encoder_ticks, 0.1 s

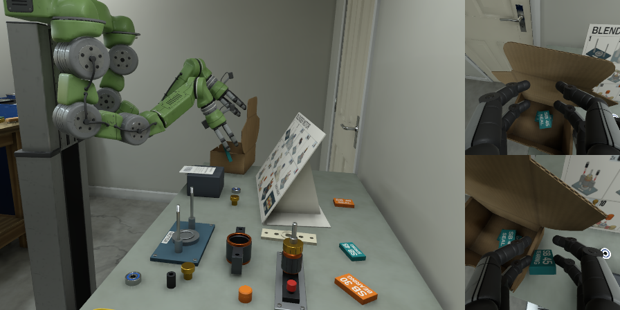R joints -46 -9 72 57 19 -114 160, 504 128 128, 52 7 -85, 14 -99 0, 33, tips 18 -25 147, 18 24 146, -18 26 147, -18 -26 147. L joints 13 -23 66 103 52 -119 121, 544 250 248, 77 -4 -64, -5 -100 0, 40, tips 18 28 146, 18 -28 146, -18 -28 147, -18 27 147. Torso joints 708. Base. Camera 474 -1178 432, 3 97 -26, 100 -2 3
1520,1945,2862,2699,2260,746,3870,33,18,-25,147,18,24,146,-18,26,147,-18,-26,147,2195,1784,2794,3221,2644,699,3428,40,18,28,146,18,-28,146,-18,-28,147,-18,27,147,708,0,0,2048

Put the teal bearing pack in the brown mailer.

1509,1973,2848,2679,2254,760,3868,33,18,-25,147,18,25,147,-18,13,144,-18,-14,144,2195,1784,2795,3222,2645,699,3428,40,18,28,147,18,-28,147,-18,-28,146,-18,29,146,708,0,0,2048
